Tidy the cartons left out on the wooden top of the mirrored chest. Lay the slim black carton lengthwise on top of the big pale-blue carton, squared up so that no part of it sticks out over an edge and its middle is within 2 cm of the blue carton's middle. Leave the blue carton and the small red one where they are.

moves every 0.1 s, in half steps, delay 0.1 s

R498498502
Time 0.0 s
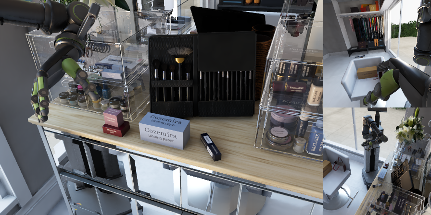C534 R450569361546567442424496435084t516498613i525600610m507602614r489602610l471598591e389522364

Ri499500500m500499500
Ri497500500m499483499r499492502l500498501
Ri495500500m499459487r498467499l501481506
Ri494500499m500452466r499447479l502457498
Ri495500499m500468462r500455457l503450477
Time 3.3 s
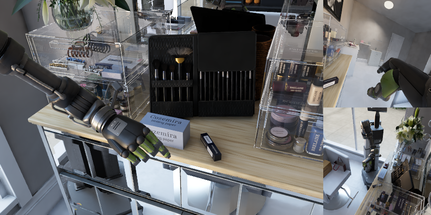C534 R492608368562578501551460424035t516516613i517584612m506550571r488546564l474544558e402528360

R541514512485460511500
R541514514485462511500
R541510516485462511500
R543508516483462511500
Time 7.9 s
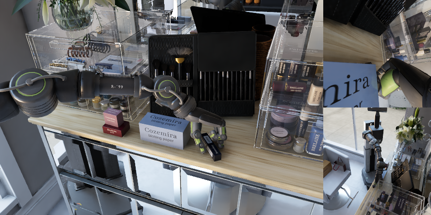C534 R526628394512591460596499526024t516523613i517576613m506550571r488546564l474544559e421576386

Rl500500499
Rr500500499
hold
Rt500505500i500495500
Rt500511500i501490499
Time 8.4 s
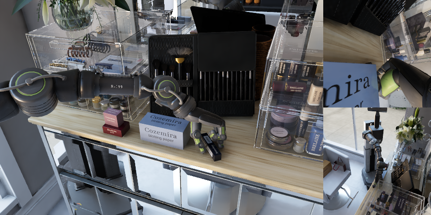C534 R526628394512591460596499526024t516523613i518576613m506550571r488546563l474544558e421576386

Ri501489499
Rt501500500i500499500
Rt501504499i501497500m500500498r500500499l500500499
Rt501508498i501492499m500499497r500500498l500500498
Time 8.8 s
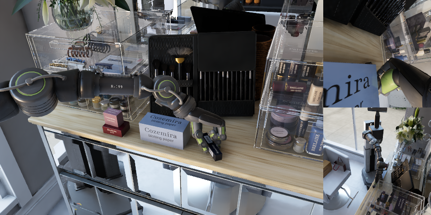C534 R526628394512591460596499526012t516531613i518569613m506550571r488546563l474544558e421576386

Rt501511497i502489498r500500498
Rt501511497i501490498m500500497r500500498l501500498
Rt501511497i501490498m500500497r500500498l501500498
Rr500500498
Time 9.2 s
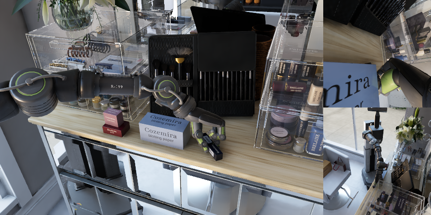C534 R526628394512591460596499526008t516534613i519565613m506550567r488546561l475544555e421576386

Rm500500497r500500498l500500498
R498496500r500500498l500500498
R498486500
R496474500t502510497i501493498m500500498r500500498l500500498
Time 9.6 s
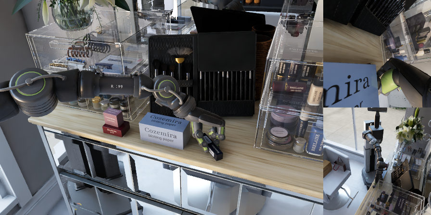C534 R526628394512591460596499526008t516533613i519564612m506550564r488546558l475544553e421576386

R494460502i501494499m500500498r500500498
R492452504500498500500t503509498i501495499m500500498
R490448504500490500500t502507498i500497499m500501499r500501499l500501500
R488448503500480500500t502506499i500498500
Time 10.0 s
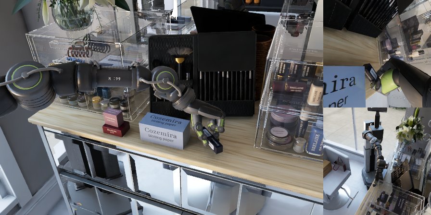C534 R526621394512591460596499527008t516532613i519564612m506550562r488546557l475544551e420572387

R482448505500472500500i500499500m500500501r500501500l500501501
R475446511500468500500t502505499i500501500m500500502r500500501l500500502
R467448513500466500500t501504499m500499503r500500502
R459452518500466500500t501507498i500496499
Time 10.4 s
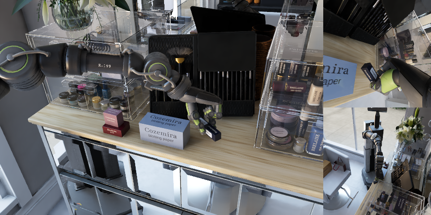C534 R523611396520591463590499545009t517533613i519565613m506550563r488547557l474545553e416561389

R451462522500466500500m500500501
R447468526498464500500i500498500
R443480525500464500500t501505498i500499500
R441488525500464500500t501504499i500501500
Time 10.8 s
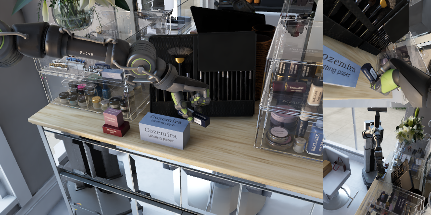C534 R514605400528591468577499564009t517532613i519564613m506550565r488547558l474545553e409546388

R441498525500466500500t500506499i500498500m500500501r500500501l500500501
R445502523500466500500t501510497i501493499r500499500
R451506522500470502500t501513496i501492498m500500499r500500498l500500499
R459508518500474502500t502513496i502490498m500500498
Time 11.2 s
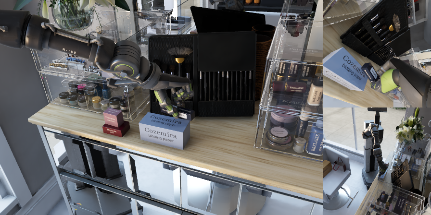C534 R503604405535591476560498580008t517534613i519565613m506550565r488547559l474545554e404536381

R465512516500478502500i502489497l500500498
R471512515500484500500m500500498r500501498l500500498
R475510511500490500500m500500498
R480508509
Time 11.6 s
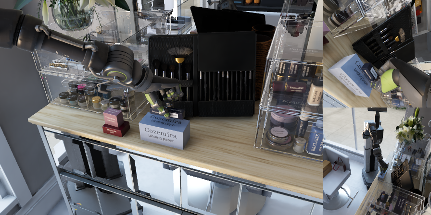C534 R498607408537591481549499587007t517534613i519565613m506550563r488548556l474545552e403532374

R486506505
R492502504
hold
hold
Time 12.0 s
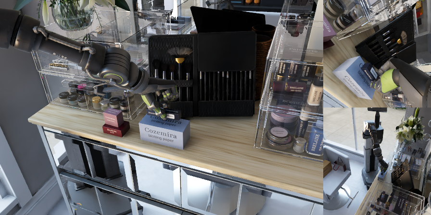C534 R495608409538591481548499588007t517534613i519565612m506550562r488548555l474545551e403532373

R498504500498502500500
R498510500496504502500
R498514500496504502500
R498514502496504502500
R498512500496504500500
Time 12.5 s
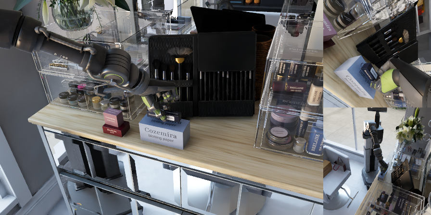C534 R495610409536591479549501587007t517534613i519565612m506550562r488548555l474545551e403532375

R498510500
R498508500
R498506502
R498504500
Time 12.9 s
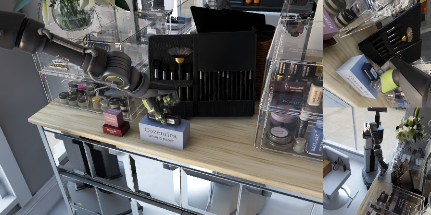C534 R495612409536590477551502586007t517534613i519565612m506550562r488548555l474545551e403533377

hold
hold
R496498502
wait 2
R498498502498500500500t502509497i500492498l500501500
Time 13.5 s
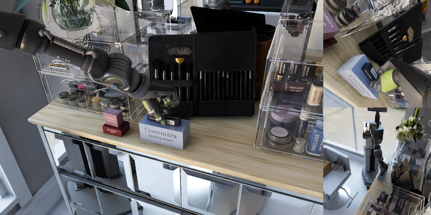C534 R495613409536590477551502586007t517534613i519565612m506550562r488548555l474545551e404533377

R498498502498500498500t501503499i500497499l500501500
R498498500498500496500t500499500i500501500l500499500
R496496500498500496500t500499500l500499500
R496490500498500496500t500498500i500502500
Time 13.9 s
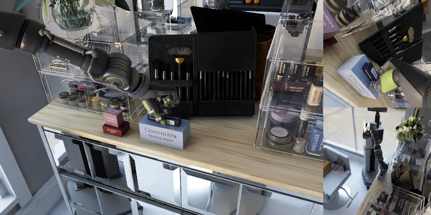C534 R495613409537590476551502586009t517533613i519566612m506550562r488548555l474545551e403533377

R496478500t500498500i500502500
R494464498t500493500i499506501m500500501r500500501l500500501
R490454494t500487500i498513501m500500504r500500503l500500503
R483444487t500483500i498517499m500500503r500499505
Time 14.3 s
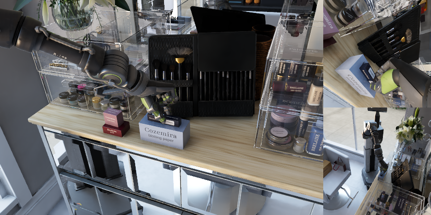C534 R495610409538589475551502586013t517530613i519570613m506550562r488548555l474545551e401532377

R475436481t500481500i499518498m500500506r500499503l500499505
R465436472t500481500i500519497r500499505l500500504
R460440464t500482500i500517496m500500504l500500503
R458452462t500488500m500500503
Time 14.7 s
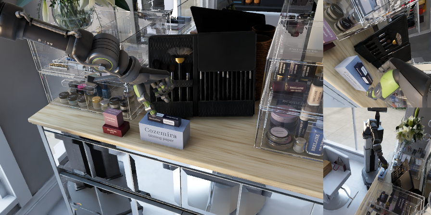C534 R491599405539589475551502586044t516510614i517590612m506550568r488547560l474544556e394527376

R460466466l500500501
R467478472r500500501
R475486481
R484494489
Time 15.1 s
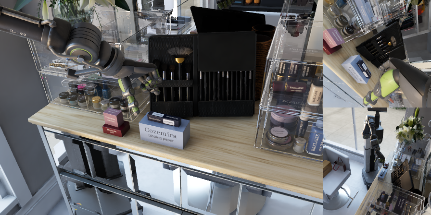C534 R484591398539589475551502586060t516498613i517598610m506550571r488547563l474544558e385522371

hold
hold
R500498502
hold
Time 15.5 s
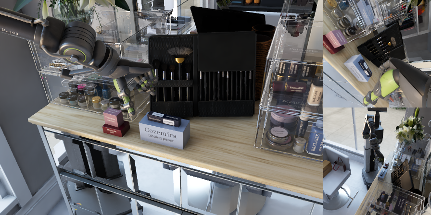C534 R482591397538589475551502586060t516498614i517598610m506550571r488546564l474544558e384521370

hold
hold
hold
hold
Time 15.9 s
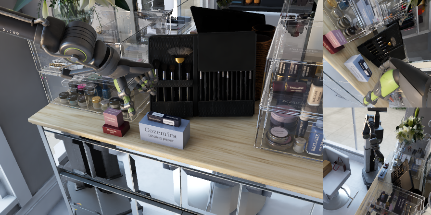C534 R482591397538589475551502586060t516498614i517599609m506550571r488546564l474544558e384521370

hold
hold
hold
hold
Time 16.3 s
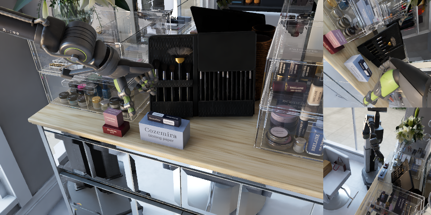C534 R482591397538589475551502586060t516498614i517599609m506550571r488546564l474544558e384521370

done
